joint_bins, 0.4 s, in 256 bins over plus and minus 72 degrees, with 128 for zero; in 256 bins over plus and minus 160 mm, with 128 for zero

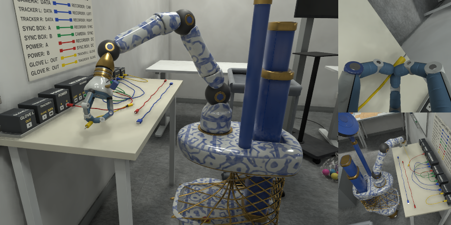R joints -12 23 31 93 19 43 3, 451 412 857, 5 57 -82, 91 32 28, 2, tips 0 -10 132, 6 3 129, -8 6 132. Torso joints 301. Base. Camera 74 1070 1156, 18 -92 -35, -98 -19 1

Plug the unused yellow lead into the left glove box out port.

114 123 114 130 119 114 164 0 128 130 127 126 127 127 130 127 127 128 128 128 128
